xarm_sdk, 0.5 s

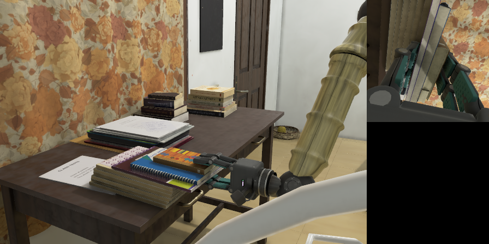R 1005 -136 79, 80 -60 0, 0 0 100, 39. Base. Camera 1115 668 426, -7 -96 -27, -100 8 -1
arm.set_servo_cartesian([1004.9, -136.3, 79.3, 90.0, 0.0, 53.2])
arm.set_gripper_position(298)
base.move(0.0, 0.0, 0.0)

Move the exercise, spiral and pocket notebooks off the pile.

arm.set_servo_cartesian([1004.7, -136.3, 87.0, 90.1, 0.0, 53.3])
arm.set_gripper_position(3)
base.move(-0.3, 0.0, 0.0)
